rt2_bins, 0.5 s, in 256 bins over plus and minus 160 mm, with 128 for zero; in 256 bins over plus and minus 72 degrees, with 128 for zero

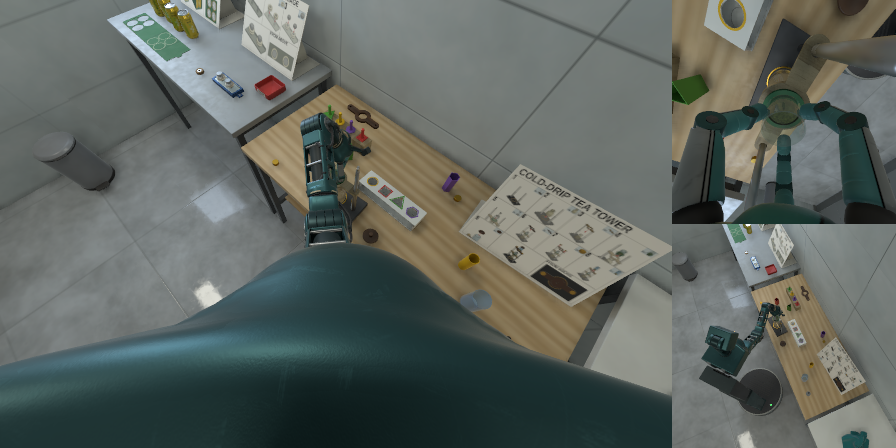R 620 33 189, 0 0 -100, -76 65 0, 44, tips 0 -31 152, 26 15 152, -25 15 152. Base. Camera 91 4 882, 43 2 -90, 6 -100 0

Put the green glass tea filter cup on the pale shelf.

0 128 128 127 128 128 128 156 128 111 132 145 142 134 111 140 134 128 128 128
